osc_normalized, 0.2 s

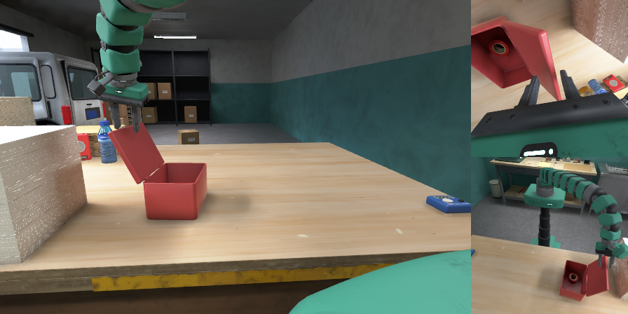R 738 457 245, 37 14 -92, 10 98 18, 42. Camera 23 208 329, 97 -7 -24, -7 -100 0

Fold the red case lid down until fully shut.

[-0.004, -0.032, -0.063, 0.019, 0.007, -0.001, 0.24]
